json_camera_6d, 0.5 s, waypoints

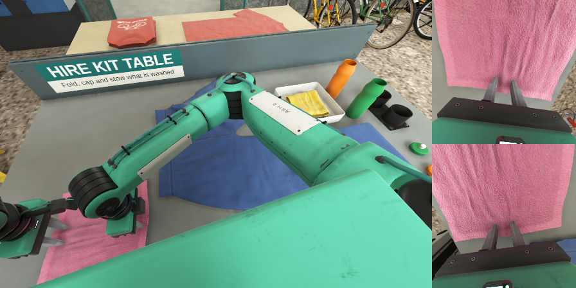R -217 208 500, 0 58 82, -20 -80 57, 29. L -416 240 477, 0 58 82, 19 80 -57, 29. Base. Camera 544, 0 -58 -82
{"right": {"position": [-0.217, 0.208, 0.500], "rotation": [-0.980, 0.162, -0.115, -0.199, -0.800, 0.567], "gripper": 0.029}, "left": {"position": [-0.416, 0.240, 0.477], "rotation": [0.982, -0.157, 0.110, 0.191, 0.801, -0.567], "gripper": 0.029}, "base": [0.000, 0.000, 0.000]}

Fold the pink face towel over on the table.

{"right": {"position": [-0.218, 0.210, 0.502], "rotation": [-0.980, 0.164, -0.113, -0.199, -0.801, 0.565], "gripper": 0.026}, "left": {"position": [-0.416, 0.242, 0.479], "rotation": [0.981, -0.158, 0.109, 0.192, 0.798, -0.571], "gripper": 0.029}, "base": [0.000, 0.000, 0.000]}
